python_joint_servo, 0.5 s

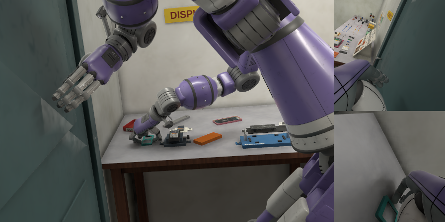R joints 37 41 -35 103 -2 -64 25, 490 -299 0, 7 -47 -88, 98 18 -2, 27, tips 16 18 107, 17 74 108, 6 46 61, -11 44 54. L joints -10 147 30 140 67 -96 -138, 459 302 361, 80 23 -55, 32 -95 7, 96, tips 15 12 123, 21 -106 124, 4 -106 125, -13 -107 122. Torso joints 407. Base. Camera 27 1064 545, 25 -92 -29, -97 -24 -9
right.servo_j([0.639, 0.717, -0.606, 1.792, -0.041, -1.114, 0.440])
right.gripper.move(0.027)
right.move_thumb(0.016, 0.018, 0.107)
right.move_index(0.017, 0.074, 0.108)
right.move_middle(0.006, 0.046, 0.061)
right.move_ring(-0.011, 0.044, 0.054)
left.servo_j([-0.173, 2.561, 0.520, 2.443, 1.174, -1.680, -2.402])
left.gripper.move(0.096)
left.move_thumb(0.015, 0.012, 0.123)
left.move_index(0.021, -0.106, 0.124)
left.move_middle(0.004, -0.106, 0.125)
left.move_ring(-0.013, -0.107, 0.122)
torso.move(0.407)
base.move(0.000, 0.000, 0.000)

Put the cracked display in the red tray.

right.servo_j([0.641, 0.748, -0.586, 1.867, -0.004, -1.173, 0.423])
right.move_thumb(0.016, 0.017, 0.107)
right.move_index(0.016, 0.075, 0.108)
right.move_middle(0.006, 0.044, 0.070)
right.move_ring(-0.010, 0.042, 0.062)
